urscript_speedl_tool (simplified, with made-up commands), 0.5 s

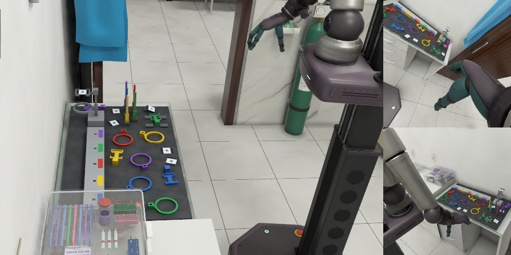R 344 691 1680, 0 100 0, -100 0 -2, 96, tips 15 -12 123, 21 106 124, 4 106 125, -13 107 122, -28 104 102. Base. Camera 1812, 5 54 84, 100 -9 0

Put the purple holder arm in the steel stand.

speedl(in_tool([-0.002, 0.007, 0.002, 0.00, 0.00, 0.00]), a=5)
rq_move(0)
set_thumb([0.000, 0.000, 0.000])
set_index([0.000, 0.000, 0.000])
set_middle([0.000, 0.000, 0.000])
set_ring([0.000, 0.000, 0.000])
set_little([0.000, 0.000, 0.000])
set_base([0.244, -0.046, 0.000])
